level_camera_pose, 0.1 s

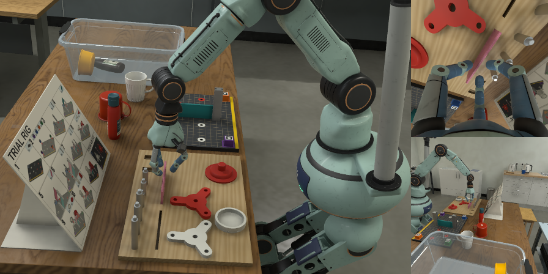R -52 776 1097, 0 100 0, -100 0 0, 30, tips 0 -23 146, 19 11 147, -20 12 146. Base. Camera 862, 4 52 85, 100 -8 0
R487694524500600500400500500030t500500500i500500500m500500500 B500500500

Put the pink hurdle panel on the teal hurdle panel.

R487695524499600500400499499030
